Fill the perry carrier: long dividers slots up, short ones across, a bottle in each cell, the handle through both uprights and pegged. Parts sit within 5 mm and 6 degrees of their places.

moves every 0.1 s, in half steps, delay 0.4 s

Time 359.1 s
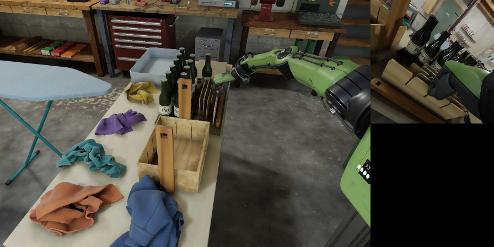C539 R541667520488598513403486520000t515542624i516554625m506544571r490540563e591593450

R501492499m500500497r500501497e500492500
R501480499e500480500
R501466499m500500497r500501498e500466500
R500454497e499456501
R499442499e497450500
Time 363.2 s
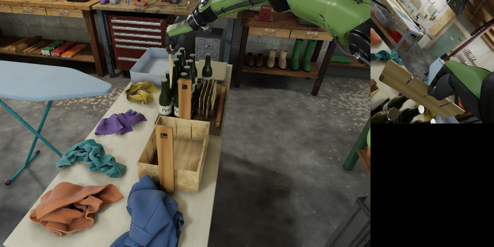C539 R484604498477595519403477494000t516542624i517554625m506545563r490543556e569537449

R492544404497492495500
R501546406497494495500
R508548408498496493500
R516550410497500492500
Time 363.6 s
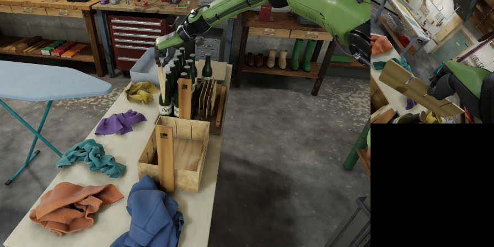C539 R476610479476596517403479485000t515542624i517554625m506545563r490543556e567534448

R525548409497502492500
R532546410495504493500
R539544411495508493500
R547542418495514493500
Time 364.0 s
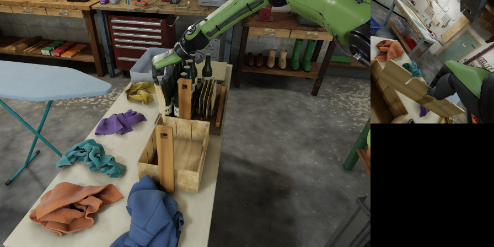C539 R476620459480597515403483481000t515542624i517554625m506545563r490543556e565533447

R554540425497522495500
R556532440496528496500
R552524460496534499500
R542514484497534503500
